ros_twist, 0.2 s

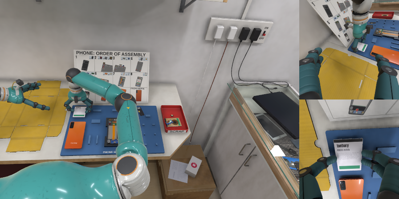R 605 -32 21, 0 -1 -100, -8 -100 1, 55, tips 0 -37 134, 12 36 135, -12 36 136. L 580 127 155, 43 -75 -50, -90 -40 -19, 126, tips 0 75 145, 12 -74 147, -12 -74 147. Base. Camera -247 -166 849, 73 -21 -65, -19 -98 11

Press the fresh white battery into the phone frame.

right_twist: {linear: {x: 0.000, y: 0.000, z: -0.003}, angular: {x: 0.00, y: 0.00, z: 0.00}}
right_gripper: {position: 0.039}
right_thumb: {thumb_x: 0.000, thumb_y: 0.026, thumb_z: -0.006}
right_index: {index_x: 0.000, index_y: -0.019, index_z: -0.007}
right_middle: {middle_x: 0.000, middle_y: -0.022, middle_z: -0.006}
left_twist: {linear: {x: 0.000, y: 0.000, z: 0.000}, angular: {x: 0.00, y: 0.00, z: 0.00}}
left_gripper: {position: 0.126}
left_thumb: {thumb_x: 0.000, thumb_y: 0.000, thumb_z: 0.000}
left_index: {index_x: 0.000, index_y: 0.000, index_z: 0.000}
left_middle: {middle_x: 0.000, middle_y: 0.000, middle_z: 0.000}
cmd_vel: {linear: {x: 0.000, y: 0.000}, angular: {z: 0.00}}
